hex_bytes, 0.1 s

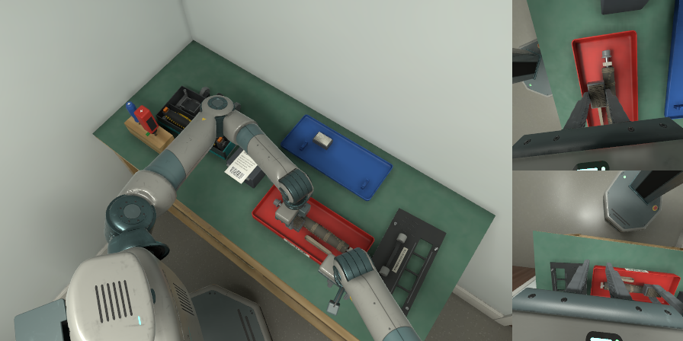R 148 1114 186, 0 100 0, -78 0 63, 40. L 36 1201 416, 0 100 0, 60 0 80, 39. Base. Camera 1297, -6 89 44, 100 7 0

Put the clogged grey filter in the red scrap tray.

800800800800800800B0380D7F785E800800800BA9800800800
